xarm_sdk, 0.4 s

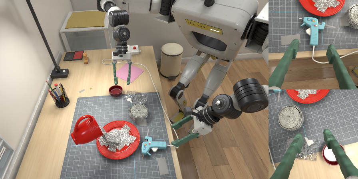R 638 -194 145, 44 35 -83, 62 -78 0, 50. L 719 206 130, 34 -49 -80, -83 -55 -1, 68. Camera 1135 389 837, -50 -50 -70, -67 74 -5
right.set_servo_cartesian([638.4, -193.6, 144.7, -179.9, -33.9, 38.3])
right.set_gripper_position(345)
left.set_servo_cartesian([718.8, 206.2, 129.5, -179.1, -36.6, -56.9])
left.set_gripper_position(469)

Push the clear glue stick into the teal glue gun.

right.set_servo_cartesian([638.7, -193.3, 144.3, -179.9, -33.9, 38.3])
left.set_servo_cartesian([717.4, 208.8, 134.7, -179.4, -36.5, -57.0])
